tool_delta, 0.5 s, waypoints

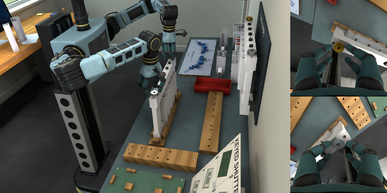R -32 580 912, -5 100 7, -85 -1 -52, 37, tips 19 -26 132, 19 27 132, -19 26 131, -19 -26 131. L 59 580 1224, -8 100 0, 10 0 -100, 33, tips 18 25 131, 19 -25 131, -19 -24 131, -19 24 131. Base. Camera 834, -6 56 83, 99 10 0

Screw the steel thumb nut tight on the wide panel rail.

R514517499487501348501t500500500i500500500m500500500r500500500 L513517499486499347499i500500500m500500500r500500500 B501500500
